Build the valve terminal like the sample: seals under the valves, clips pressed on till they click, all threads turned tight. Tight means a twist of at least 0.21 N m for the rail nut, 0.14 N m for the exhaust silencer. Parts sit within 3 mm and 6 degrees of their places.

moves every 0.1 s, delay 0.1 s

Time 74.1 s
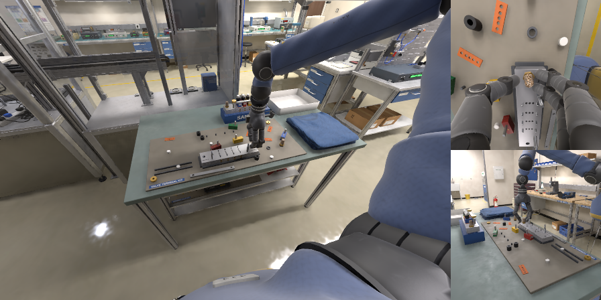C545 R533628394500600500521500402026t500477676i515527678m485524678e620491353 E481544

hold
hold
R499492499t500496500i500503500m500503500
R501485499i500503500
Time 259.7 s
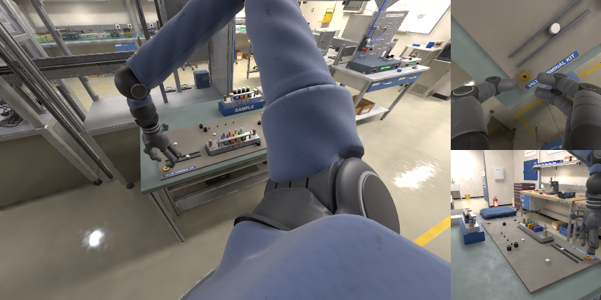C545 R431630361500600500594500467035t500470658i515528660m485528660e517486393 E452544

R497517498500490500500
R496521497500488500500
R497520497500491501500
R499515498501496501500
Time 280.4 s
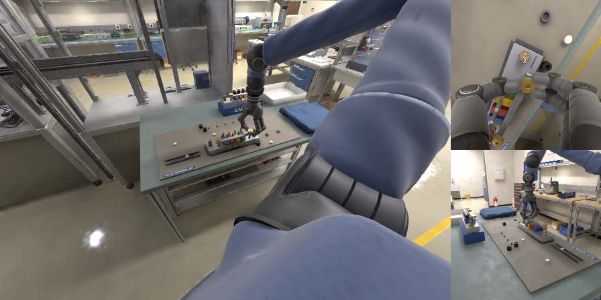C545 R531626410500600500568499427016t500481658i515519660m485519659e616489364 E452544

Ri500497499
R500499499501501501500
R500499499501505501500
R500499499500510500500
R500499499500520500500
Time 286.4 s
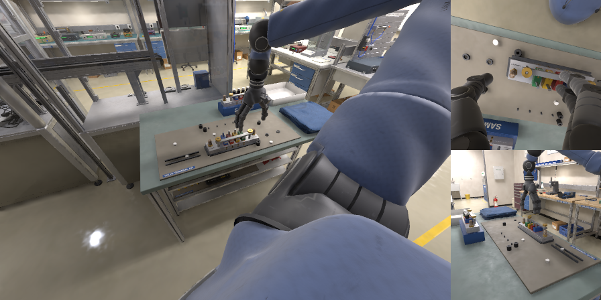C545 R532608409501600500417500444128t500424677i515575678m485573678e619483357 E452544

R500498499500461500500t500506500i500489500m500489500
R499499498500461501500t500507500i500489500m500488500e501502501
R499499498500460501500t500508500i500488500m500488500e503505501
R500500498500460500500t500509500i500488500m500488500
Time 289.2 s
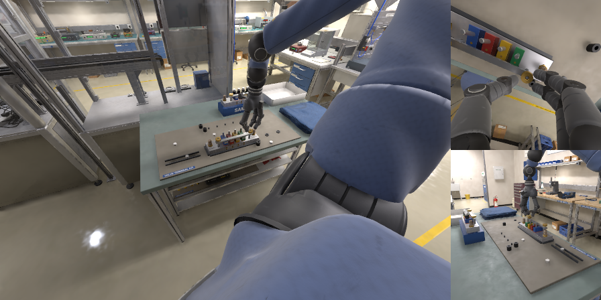C545 R531616409500600500573500568027t500474677i515524678m485524678e605468356 E452544

hold
R500502498
R499506497501499500500
R499508498
R500507498
hold
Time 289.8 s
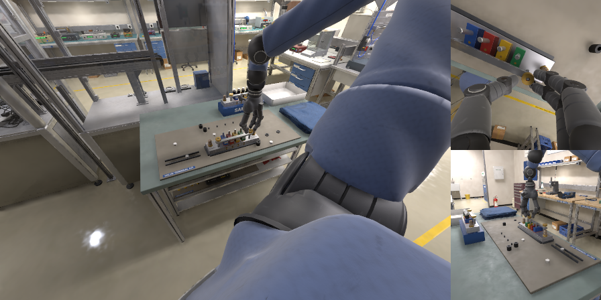C545 R530619409500600500572500569027t500474677i515524678m485524678e605470357 E452544

R500500498
hold
hold
Rt500505500i500495500m500495500
hold
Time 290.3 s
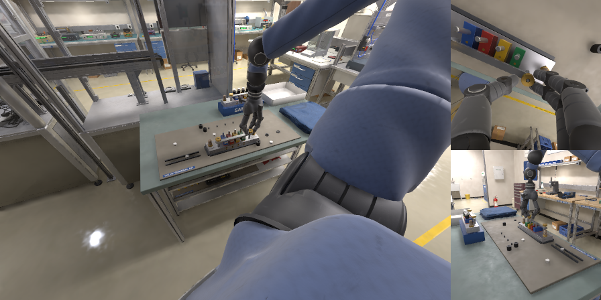C545 R530620408500600500572500569027t500474677i515524678m485524678e605470358 E452544

Rt500505500i500495500m500499500
Rt500501499i500499499m500498499
Rt500504498i500496498m500495498
Rt500508497i500493497m500491497
R500498499500504500500t500504499i500496499m500494499
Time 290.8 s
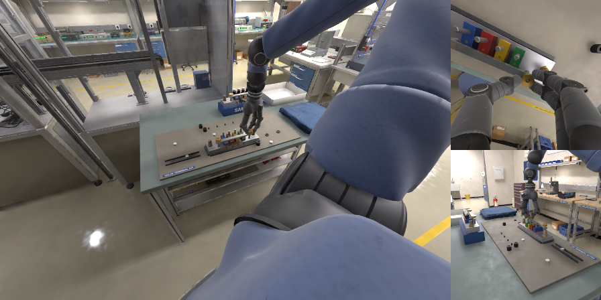C545 R530620408500600500572500569019t500480676i515520678m485522678e605470358 E452544

R500498499500510500500t500504498i500495498m500494498
R499498499500521500500t500505498m500493498
R499499499500535500500t500506497i500495498m500492497
R499499500500544500500t500506498i500495499m500492497
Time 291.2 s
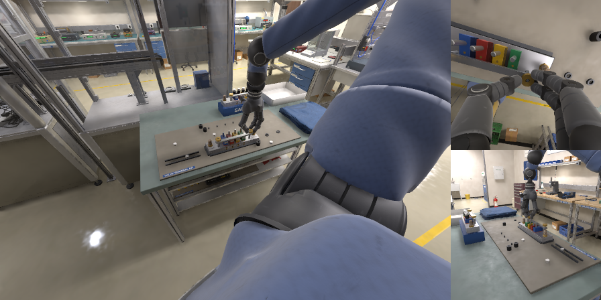C545 R530620409500600500586500551016t500481675i515519677m485520678e606471358 E452544

R500499500500547500500t500507498i500494499m500492497
R500499500500549500500t500508497i500493498m500491497e508513504
R500499500501549500500m500491497
R500499500501549500500
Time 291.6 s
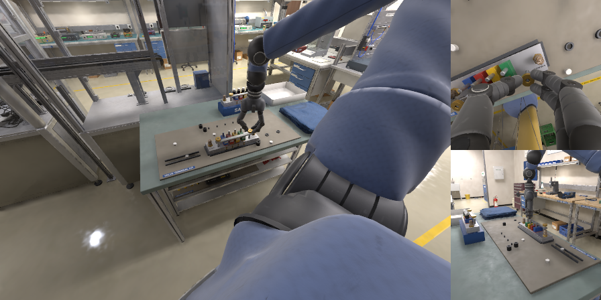C545 R530620409500600500599500484014t500482675i515518677m485519677e610476360 E452544

R500499500500549500500
R501499500500549500500m500491497
R501499499500549500500
R501499499500549500500e506512504
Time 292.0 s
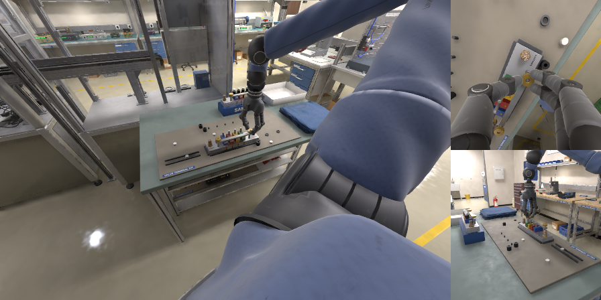C545 R531620410500600500564500423013t500483675i515517677m485519677e614481360 E452544

R501499499500549499500
R501499499500549499500
R501499499500549500500
R501499498500549500500
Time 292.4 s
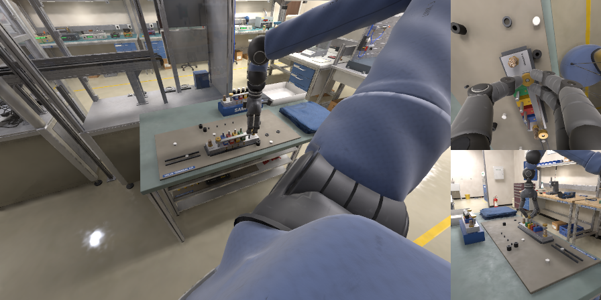C545 R531620410500600500497500400013t500482675i515517677m485518677e616486362 E452544

R501499498500549500500
R501499498500549500500
R501499498500549500500e505510502
R501499497500549499500
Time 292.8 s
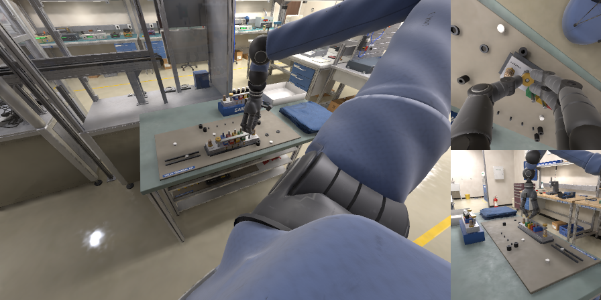C545 R532620410500600500432499427013t500482675i515517677m485518677e620491362 E452544

R500499497500549499500
R500499497500548500500
R500499497501549500500t500509497i500493498m500491497
R500499497501549500500
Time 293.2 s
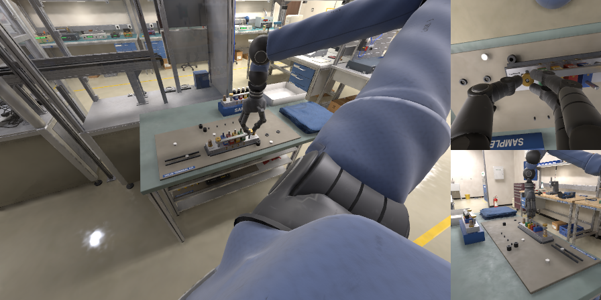C545 R532620409500600500401500489013t500482675i515517677m485518677e622495363 E452544

R500499497500549500500
R499499497500549500500e503511503
R499499497500548500500t500505499i500496499m500493498
R499499497500547500500t500501500i500499499m500497499e499498500
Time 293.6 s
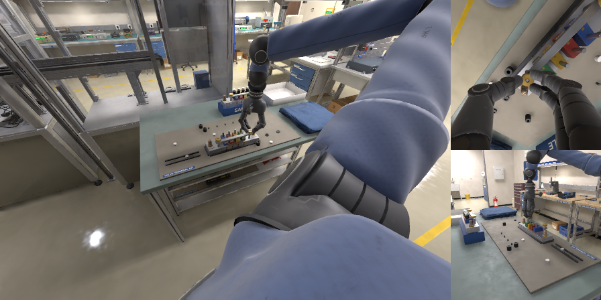C545 R532620408500600500418500558012t500483675i515517677m485518677e624499363 E452544

R499499498500540500500t500500501i500499500e493486498
R499499498500529500500
R499499498500517500500m500497499
Rt500501499
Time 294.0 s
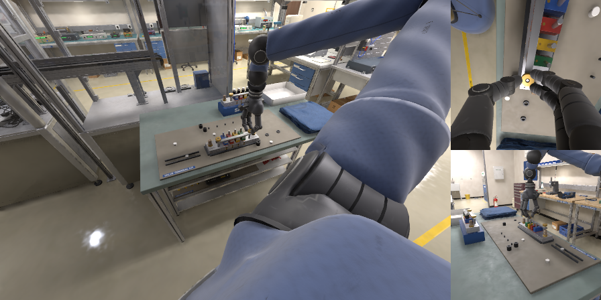C545 R531619408500600500458500591014t500481676i515517677m485519677e623496363 E452544

Ri500499499
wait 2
Rt500501500m500498500
Rt500500501i500500501m500499500
Rt500498500i500501500m500502500
Rt500497500i500503500m500503500
Rt500496500i500504500m500503500
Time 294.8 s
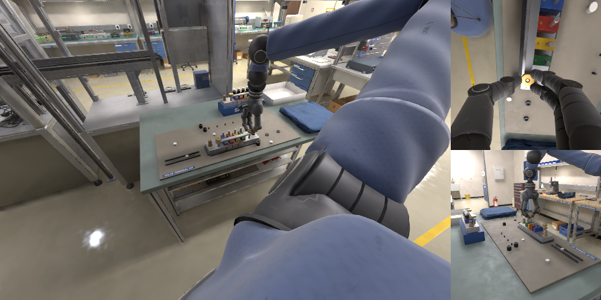C545 R531620408500600500460500592016t500481676i515518677m485520678e623497363 E452544

Ri500503500
Rm500502500
Rt500499500i500502500m500501500
Rt500499500
Rt500498500
Ri500501500
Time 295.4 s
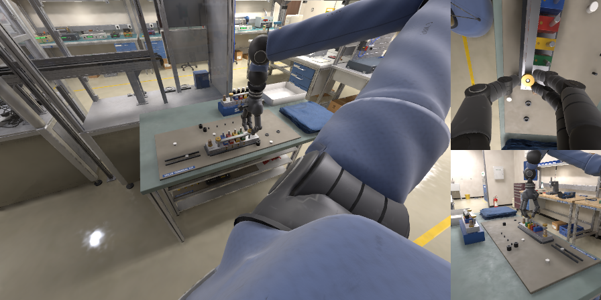C545 R531620408500600500460500592025t500476676i515523677m485523678e623497363 E452544

R500497499
R500496499500497500500
R500496499500490500500e500494498
R500497499500478500500t500500501i500501501
R501498499500465500500
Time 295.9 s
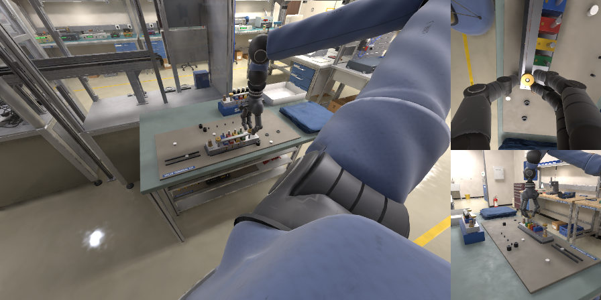C545 R531619408500600500454500589026t500475676i515523677m485523678e622496363 E452544

R501498499500456500500
R502498499500453500500
R501498500500452500500
R500499500500451501500e495490498
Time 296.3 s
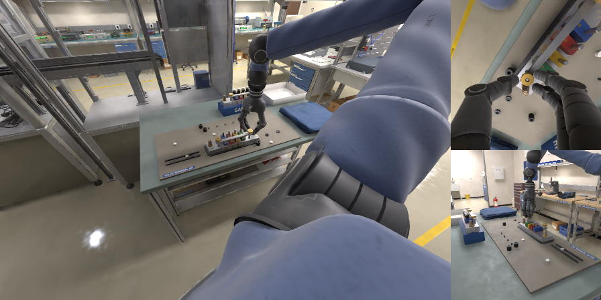C545 R532619408500600500413501549027t500475677i515524678m485523678e621492362 E452544

R500498500500451501500
R501498500500451500500
R500499500500451500500
R500499501500452500500
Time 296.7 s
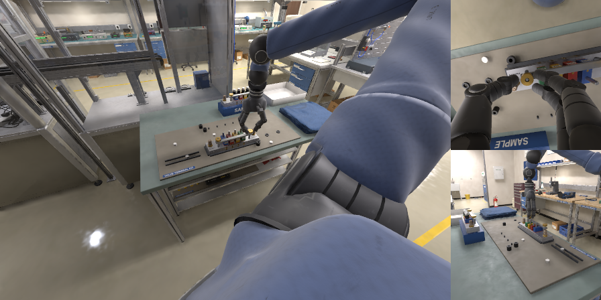C545 R532619409500600499402500478027t500475677i515524678m485523678e618487361 E452544

R499498501500451500500
R499498500500451500500e492489499
R499498499500451500500
R499498499500451501500
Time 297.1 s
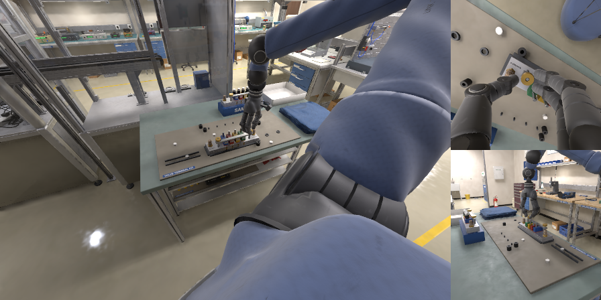C545 R532619410501600499441500420027t500475677i515524678m485523678e615483360 E452544

R498498499500451501500
R498498499501451501500e492490498
R499498499501452500500
R499498498500451500500
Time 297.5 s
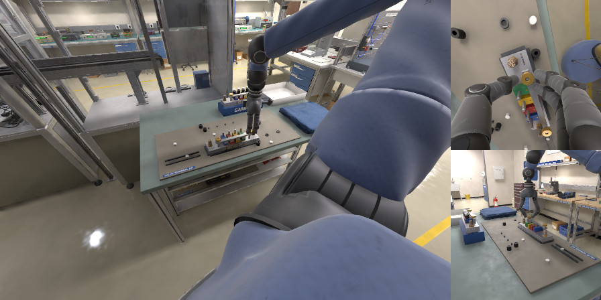C545 R531619410500600500509500400027t500475677i515524678m485523678e611478359 E452544

R498498498500451500500
R499498498500451500500
R499499498500452500500e491491499
R499499497500452501500
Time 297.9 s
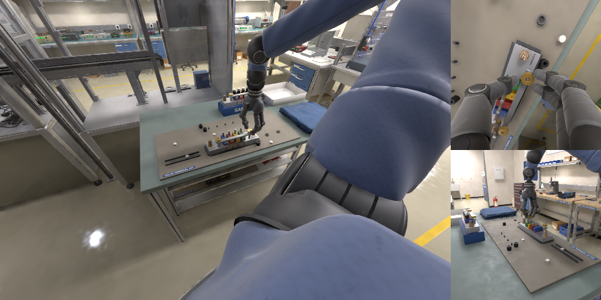C545 R531619410501600500572500431027t500475677i515524678m485523678e607473359 E452544

R499498497500451501500
R499498497500451500500
R500498497500451500500e488489499
R500498497500452500500
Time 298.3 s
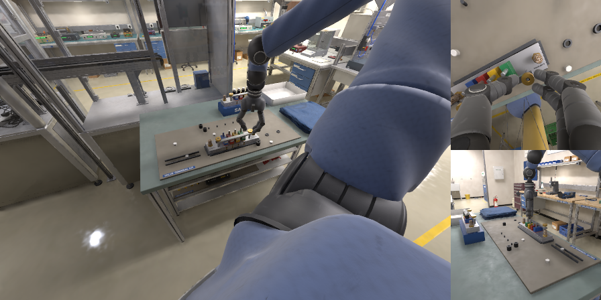C545 R530619409500600500600500495027t500475677i515524678m485523678e603468357 E452544

R500498497500453500500
R501499497500459500500
R501500498500471501500
R501500498500484501500
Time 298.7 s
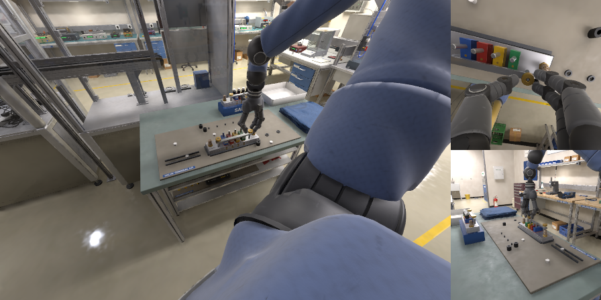C545 R530619409500600500581500558027t500475677i515524678m485523678e599463356 E452544

R500500499
R500500499500499500500
hold
R500499498
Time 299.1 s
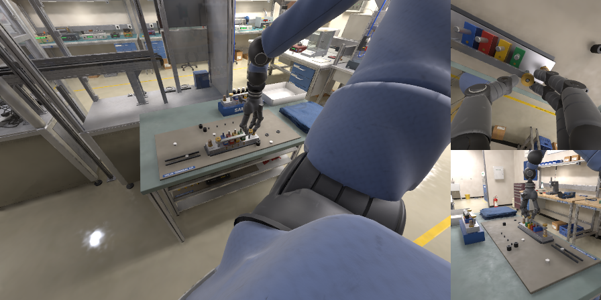C545 R531620409500600500572500569027t500475677i515524678m485523678e599463356 E452544

hold
hold
Rt500506500i500494500m500496500
hold
